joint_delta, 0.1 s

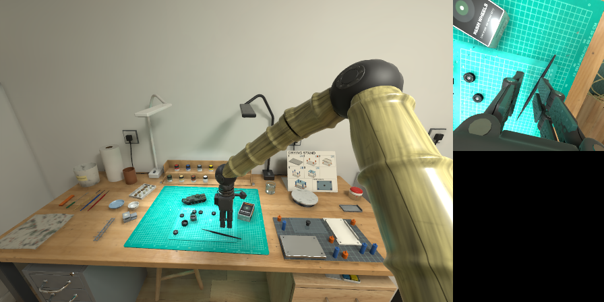R joints 132 16 28 104 -46 -45 151, 734 -113 68, 0 -1 -100, -96 27 0, 28. Torso joints 519. Base. Camera 142 -16 645, 91 -15 -38, -16 -99 0

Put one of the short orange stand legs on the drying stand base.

R498545498505465485402500 T501 B500500500
